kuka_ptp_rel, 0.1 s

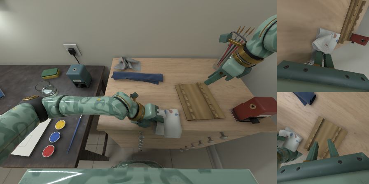R joints 85 71 -66 121 122 -103 36, 460 -297 963, 17 19 -97, 71 -71 -1, 30. L joints 64 25 -86 123 67 -58 110, 329 -94 841, 0 -74 -67, -1 -67 74, 7. Torso joints 258. Base. Head 0 55. Camera 172 0 1281, 57 0 -82, 0 -100 0

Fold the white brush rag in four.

L: PTP_REL {A1 0.07, A2 0.27, A3 0.05, A4 0.19, A5 0.16, A6 0.04, A7 -0.11}
L: GRIP(5.3)
